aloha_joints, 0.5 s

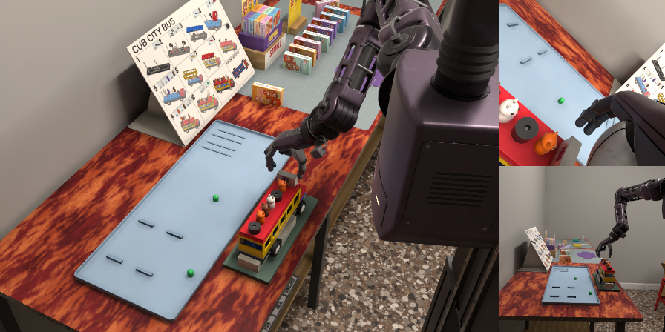R joints 50 93 -116 134 -13 -55 115, 257 -345 148, 0 0 -100, 94 -35 0, 53, tips 12 7 104, 20 72 106, 6 72 105, -9 34 55, -19 33 48. Torso joints 804. Base. Camera 244 605 987, 7 -75 -66, -99 -10 0
[0.879, 1.624, -2.020, 2.344, -0.230, -0.953, 2.014, 0.65, 0.012, 0.007, 0.104, 0.020, 0.072, 0.106, 0.006, 0.072, 0.105, -0.009, 0.034, 0.055, -0.019, 0.033, 0.048, 0.804, 0.000, 0.000, 0.000]

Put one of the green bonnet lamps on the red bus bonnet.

[0.965, 1.421, -1.867, 2.350, 0.033, -0.962, 1.647, 0.66, 0.012, 0.006, 0.104, 0.020, 0.072, 0.106, 0.006, 0.072, 0.105, -0.009, 0.034, 0.055, -0.018, 0.033, 0.049, 0.804, 0.000, 0.000, 0.000]
